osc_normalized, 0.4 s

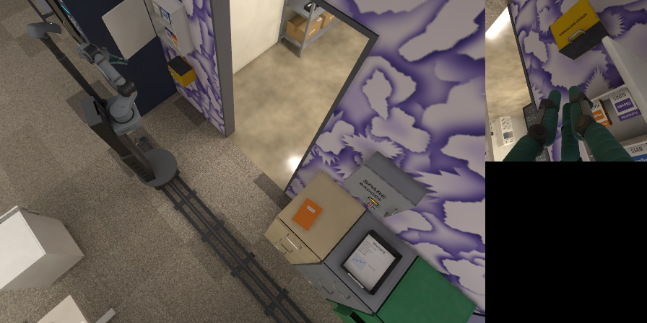R 228 481 173, 78 -4 -62, -15 96 -24, 14. Base. Camera 344 -1307 1760, 18 34 -92, 89 -46 1

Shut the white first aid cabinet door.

[-0.324, 0.456, -0.033, -0.115, -0.004, 0.040, 0.79, 0.000, 0.000, 0.000]
